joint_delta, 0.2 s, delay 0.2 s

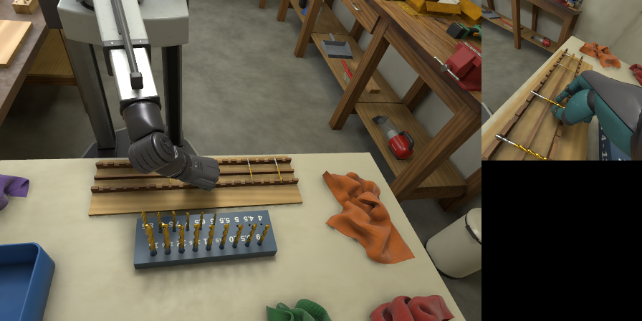R joints -11 71 104 41 -81 -81, 523 222 831, -29 1 -96, 3 100 0, 0, tips 20 37 122, 21 62 123, 6 29 74, -9 26 81, -17 28 71. Torso joints 705. Base. Camera 988 141 1468, -61 24 -75, 19 97 15

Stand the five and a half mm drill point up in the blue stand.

R500496501500504498500t500502500i500497500m500500500r500500500l500500500 B500500500
